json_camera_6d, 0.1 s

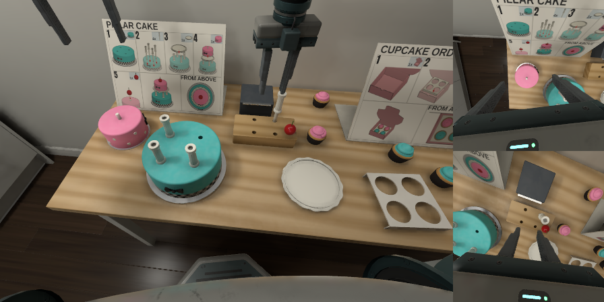R 124 -170 532, -1 59 81, 100 -6 5, 46. L -339 -290 500, 0 59 81, 100 -7 5, 128. Camera 540, 0 -59 -81
{"right": {"position": [0.124, -0.170, 0.532], "rotation": [-0.084, -0.803, 0.589, 0.996, -0.065, 0.054], "gripper": 0.046}, "left": {"position": [-0.339, -0.290, 0.500], "rotation": [-0.083, -0.806, 0.586, 0.997, -0.067, 0.049], "gripper": 0.128}}

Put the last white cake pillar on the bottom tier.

{"right": {"position": [0.165, -0.192, 0.558], "rotation": [-0.083, -0.806, 0.586, 0.997, -0.068, 0.048], "gripper": 0.046}, "left": {"position": [-0.339, -0.290, 0.500], "rotation": [-0.083, -0.807, 0.585, 0.997, -0.067, 0.049], "gripper": 0.128}}
